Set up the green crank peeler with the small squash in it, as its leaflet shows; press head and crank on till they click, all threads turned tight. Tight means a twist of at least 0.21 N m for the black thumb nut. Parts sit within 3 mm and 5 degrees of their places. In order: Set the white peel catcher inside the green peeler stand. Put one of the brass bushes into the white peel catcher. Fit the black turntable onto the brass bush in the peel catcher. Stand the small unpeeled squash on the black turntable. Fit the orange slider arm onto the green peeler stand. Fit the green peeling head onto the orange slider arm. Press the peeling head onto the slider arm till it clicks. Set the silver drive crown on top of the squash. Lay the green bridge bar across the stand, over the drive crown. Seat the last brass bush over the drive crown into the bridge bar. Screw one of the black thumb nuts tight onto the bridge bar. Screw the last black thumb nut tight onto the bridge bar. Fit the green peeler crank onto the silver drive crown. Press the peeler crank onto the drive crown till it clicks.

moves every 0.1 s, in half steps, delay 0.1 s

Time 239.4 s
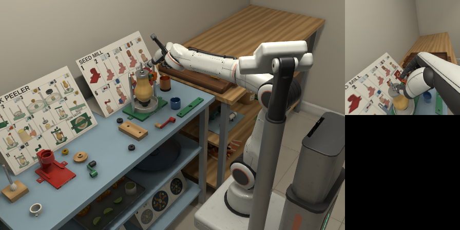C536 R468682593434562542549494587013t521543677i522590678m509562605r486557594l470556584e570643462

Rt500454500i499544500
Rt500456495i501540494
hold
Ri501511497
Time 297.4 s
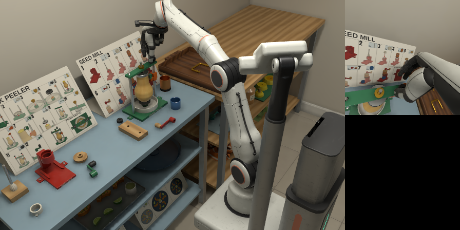C536 R463687620488599497470499595043t523530677i534594678m508594677r486557584l469559576e538651507

R516500532t497511498i500501500r500500503l501499503
R530500527t493511498r500500503l501500503
R538498519t489508498r500500503
R543498503t486500500r500500503
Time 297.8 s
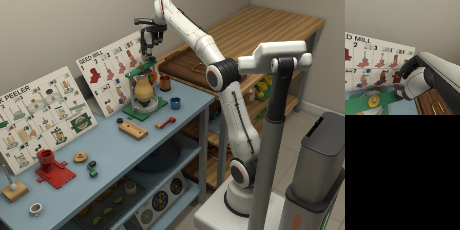C536 R463687625488599497471499596031t531543675i534595678m509595678r486558590l469556582e537654512

R536500485t487493501r500500503l500499501
R520498473t492490502
R510496470t497489502
R506496479t502493501
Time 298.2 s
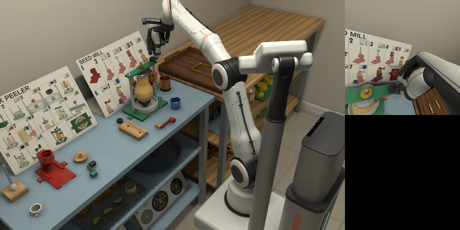C536 R470687624487599497470499596031t516543675i534595678m509595678r486557593l470555585e541651508

Rt505494501
Rt506498501
Rt505500501
R499498494t505501501
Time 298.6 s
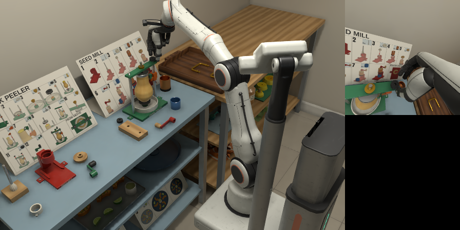C536 R471687621487599497470499595039t518535676i534595678m509595678r486558593l469555585e542650505

R491498486t505501500
R482498477t505501500
R473498480t506502500
R467498490t507504500
